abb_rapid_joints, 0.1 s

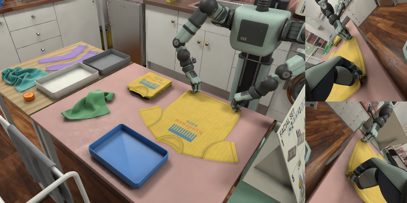R joints 119 -9 -25 103 -62 -3 -64, 461 -133 820, -1 0 -100, 27 96 0, 0, tips 12 36 102, 15 49 105, 3 49 105, -10 45 102. L joints 114 38 38 107 13 -13 -94, 467 118 821, 0 0 -100, -26 96 0, 0, tips 10 -43 100, 18 -44 104, 3 -48 105, -10 -43 102. Torso joints 682. Base. Camera 1447 357 1534, -63 -50 -59, -62 78 0
T_ROB_R: MoveAbsJ [119.3,-9.2,-24.6,103.5,-61.8,-2.9,-64.5], vmax, fine, tool0;
T_ROB_R: g_MoveTo 0.2;
T_ROB_R: Set_thumb [12.4,36.4,101.8];
T_ROB_R: Set_index [15.2,49.0,104.6];
T_ROB_R: Set_middle [3.3,49.2,104.6];
T_ROB_R: Set_ring [-10.3,45.0,102.1];
T_ROB_L: MoveAbsJ [113.7,37.8,38.5,106.6,13.2,-13.5,-94.2], vmax, fine, tool0;
T_ROB_L: g_MoveTo 0.0;
T_ROB_L: Set_thumb [10.4,-43.4,99.7];
T_ROB_L: Set_index [18.3,-44.1,104.5];
T_ROB_L: Set_middle [2.8,-48.2,105.3];
T_ROB_L: Set_ring [-10.3,-42.7,101.9];
Set_torso [681.9];
Set_base [0.0,0.0,0.0];

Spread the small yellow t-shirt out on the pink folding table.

T_ROB_R: MoveAbsJ [121.8,-9.4,-24.8,103.5,-62.4,-4.9,-62.9], vmax, fine, tool0;
T_ROB_R: g_MoveTo 0.0;
T_ROB_R: Set_thumb [17.3,61.6,87.3];
T_ROB_R: Set_index [16.5,29.3,95.6];
T_ROB_R: Set_middle [3.8,40.2,100.2];
T_ROB_R: Set_ring [-10.2,44.2,101.9];
T_ROB_L: MoveAbsJ [116.4,38.1,38.8,107.0,14.4,-15.4,-93.0], vmax, fine, tool0;
T_ROB_L: Set_thumb [16.7,-63.7,86.8];
T_ROB_L: Set_index [16.5,-27.3,95.7];
T_ROB_L: Set_middle [3.9,-36.6,99.6];
T_ROB_L: Set_ring [-10.3,-41.3,102.3];
Set_base [0.0,-0.1,0.0];
